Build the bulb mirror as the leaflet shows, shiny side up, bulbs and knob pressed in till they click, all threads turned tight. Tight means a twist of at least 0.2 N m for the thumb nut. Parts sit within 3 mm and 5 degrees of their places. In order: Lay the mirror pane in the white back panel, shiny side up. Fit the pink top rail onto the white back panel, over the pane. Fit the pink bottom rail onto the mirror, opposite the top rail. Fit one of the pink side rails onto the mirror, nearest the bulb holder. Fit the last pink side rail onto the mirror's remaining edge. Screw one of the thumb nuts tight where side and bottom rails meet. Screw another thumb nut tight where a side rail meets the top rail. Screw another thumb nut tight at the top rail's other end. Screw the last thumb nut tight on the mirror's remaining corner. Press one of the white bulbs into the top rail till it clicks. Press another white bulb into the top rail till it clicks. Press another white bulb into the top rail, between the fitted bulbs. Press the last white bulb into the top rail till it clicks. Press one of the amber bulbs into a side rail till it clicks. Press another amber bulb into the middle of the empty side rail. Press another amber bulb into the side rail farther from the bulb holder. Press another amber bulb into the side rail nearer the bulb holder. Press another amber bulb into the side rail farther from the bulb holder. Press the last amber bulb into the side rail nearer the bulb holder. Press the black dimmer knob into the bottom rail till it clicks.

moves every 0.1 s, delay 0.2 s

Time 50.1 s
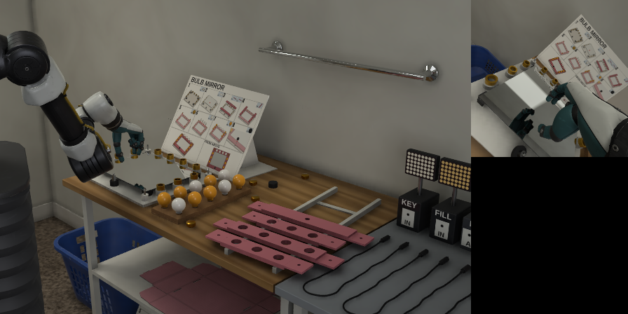C520 R417672738506600504551493586051t515516624i524581625m506582625r490540566l479539559e408639636

R516498513498469502500
R515498513498469502500
R514498512498473502500
R512497510499477502500
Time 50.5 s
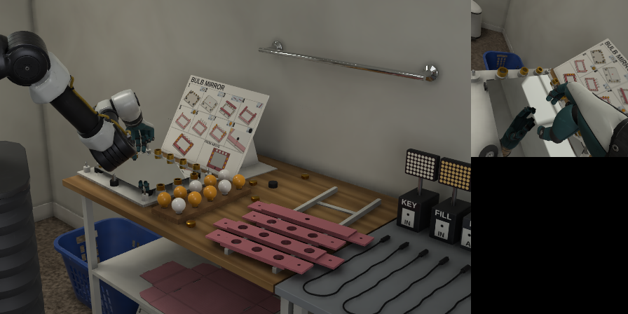C520 R423672744503600502510497599056t515511624i524582625m506582625r490540566l479539560e422632638

R508497506499484502500
R504497503500490501500
R501498501500495500500
hold
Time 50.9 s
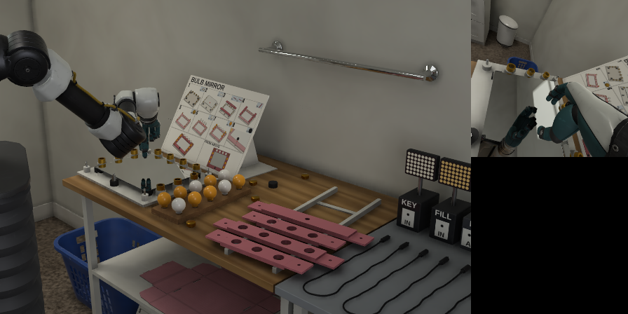C520 R427671748500600501481499598056t515511624i524582625m506582625r490540566l479539560e428624644

R499498499
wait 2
B500500498
B500500491
B500500480
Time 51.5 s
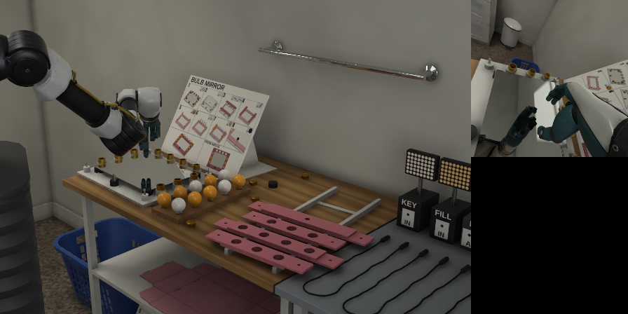C520 R428672748500600501479499598056t515511624i524582625m506582625r490540566l479539560e428623644

B500500468
B500499458
B500499448
B500500440
